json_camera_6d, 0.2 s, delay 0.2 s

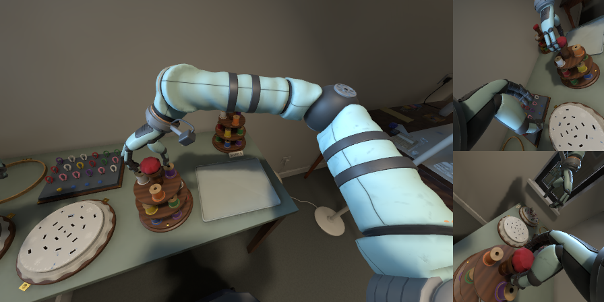R -185 32 368, -8 70 71, -97 12 -23, 55, tips 13 6 105, 20 73 105, 6 73 106. L -410 55 245, -8 70 71, -27 67 -69, 39, tips 12 -13 104, 20 -65 105, 5 -65 105. Base. Head -20 31. Camera 520, 9 -70 -71
{"right": {"position": [-0.185, 0.032, 0.368], "rotation": [0.240, 0.703, -0.669, -0.967, 0.116, -0.226], "gripper": 0.055, "thumb": [0.013, 0.006, 0.105], "index": [0.020, 0.073, 0.105], "middle": [0.006, 0.073, 0.106]}, "left": {"position": [-0.410, 0.055, 0.245], "rotation": [0.960, 0.245, -0.134, -0.268, 0.670, -0.692], "gripper": 0.039, "thumb": [0.012, -0.013, 0.104], "index": [0.020, -0.065, 0.105], "middle": [0.005, -0.065, 0.105]}, "base": [0.000, 0.000, 0.000], "head": [-0.346, 0.546]}

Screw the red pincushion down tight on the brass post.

{"right": {"position": [-0.186, 0.032, 0.367], "rotation": [0.845, 0.429, -0.318, -0.526, 0.569, -0.632], "gripper": 0.046, "thumb": [0.013, 0.010, 0.105], "index": [0.020, 0.068, 0.105], "middle": [0.006, 0.067, 0.106]}, "left": {"position": [-0.411, 0.055, 0.245], "rotation": [0.960, 0.245, -0.134, -0.268, 0.670, -0.692], "gripper": 0.039, "thumb": [0.013, -0.014, 0.104], "index": [0.020, -0.066, 0.105], "middle": [0.005, -0.065, 0.105]}, "base": [0.000, 0.000, 0.000], "head": [-0.345, 0.546]}
